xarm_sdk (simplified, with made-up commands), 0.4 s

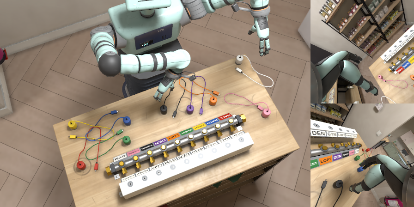R 388 -59 218, 0 0 -100, 31 -95 0, 61, tips 13 3 105, 20 75 106, 5 76 105. L 442 290 490, 0 0 -100, -100 0 0, 81, tips 13 10 103, 18 -89 104, 3 -90 105. Base. Camera 970 -275 1572, -38 11 -92, 37 93 -4
right.set_servo_cartesian([387.5, -58.7, 218.1, -179.9, 0.1, 18.1])
right.set_gripper_position(639)
right.move_thumb(12.9, 2.5, 104.6)
right.move_index(19.7, 75.5, 105.5)
right.move_middle(5.2, 76.1, 105.3)
left.set_servo_cartesian([442.0, 289.8, 489.5, 179.9, -0.2, -90.1])
left.set_gripper_position(850)
left.move_thumb(12.7, 10.3, 103.3)
left.move_index(17.8, -89.0, 104.3)
left.move_middle(3.4, -89.5, 105.3)
base.move(0.0, 0.0, 0.0)

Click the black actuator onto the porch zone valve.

right.set_servo_cartesian([383.5, -66.3, 137.7, -180.1, 0.2, -2.9])
right.set_gripper_position(643)
right.move_thumb(12.9, 2.4, 104.5)
right.move_index(19.6, 75.7, 105.5)
right.move_middle(5.2, 76.0, 105.3)
left.set_servo_cartesian([441.9, 289.8, 489.6, 179.8, -0.2, -90.1])
base.move(-0.1, -0.1, 0.0)
